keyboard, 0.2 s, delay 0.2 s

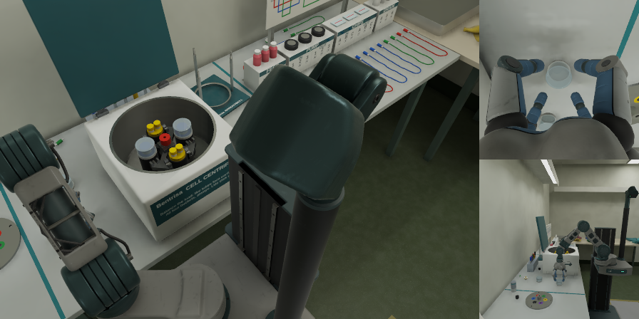R -511 989 577, 1 100 0, -99 1 10, 79, tips 0 -49 157, 49 0 157, 0 49 157, -49 0 157. Base. Camera 1053, -1 77 64, 100 1 0

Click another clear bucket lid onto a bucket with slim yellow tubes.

-
